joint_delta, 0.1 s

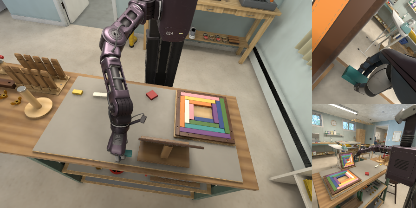R joints 89 32 -116 48 82 -38 43, 692 -282 65, 0 0 -100, 98 -22 0, 18, tips 12 22 105, 21 52 106, 5 53 105, -8 34 51, -18 33 46. Torso joints 654. Base. Camera 890 -224 665, -58 13 -81, 10 99 9

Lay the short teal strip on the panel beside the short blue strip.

R504501501504500495500485t502521494i497488496m500491497r500500499l500500499
